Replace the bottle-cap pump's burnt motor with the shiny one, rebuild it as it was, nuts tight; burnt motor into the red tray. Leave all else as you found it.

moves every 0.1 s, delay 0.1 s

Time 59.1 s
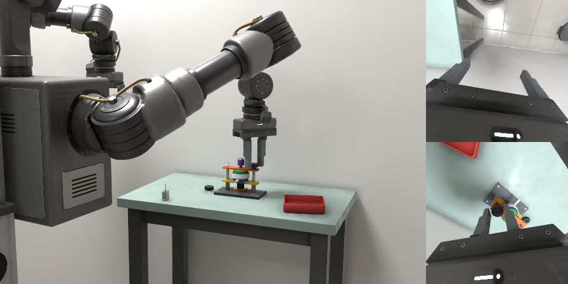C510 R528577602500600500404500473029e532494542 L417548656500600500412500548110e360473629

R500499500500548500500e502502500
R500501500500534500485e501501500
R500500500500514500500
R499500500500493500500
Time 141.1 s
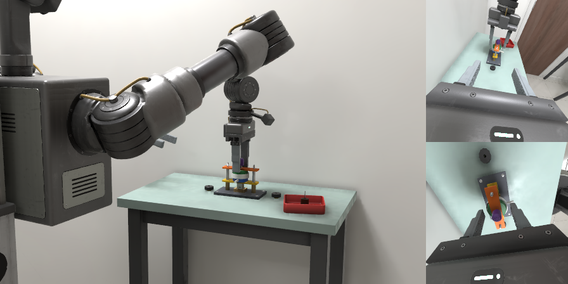C510 R519576605500600500466500406056e527490545 L469565626589526463462500407070e350518653

R490478504500465500492
R487490506500455500500
R486500507500449500500
R486504506500447500500
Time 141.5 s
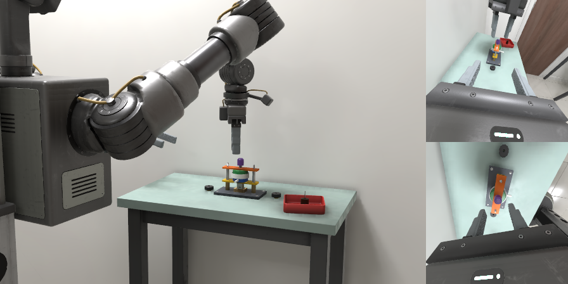C510 R514568607500600500520500402048e521484546 L469565626589526463462500407070e350518652

R485504506500446500493
R485504506500447500500e491498509
R485504506500447499500e494502510
R485504507500446500500e495503509
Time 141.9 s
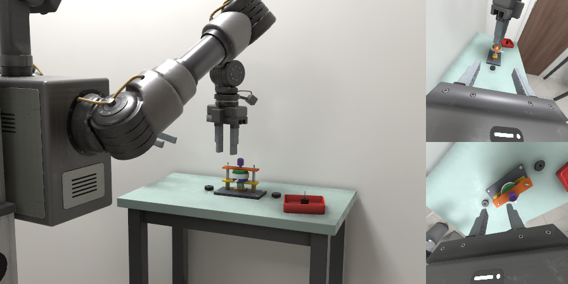C510 R508570610500600500584500446041e518483550 L469565626589526463462500407070e350518653

R485504507500445500493
R485504506500446500500e493502508
R485506506500448500500e494503509
R488516505500454500500
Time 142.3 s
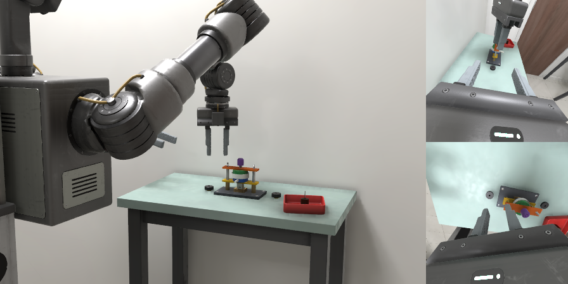C510 R501572613500600500597500523034e514484554 L469565626589526463462500407070e350518653

R491527504500463500500e500514512
R494537502500477500500e508526513
R497542502500489500500
R500534501
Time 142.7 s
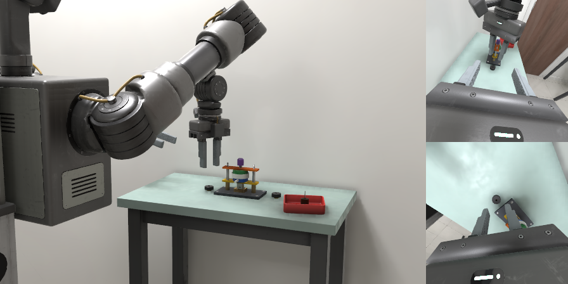C510 R498585614500600500577500564034e516493560 L469565626589526463462500407070e350518653

R500521500
R500509499
hold
hold
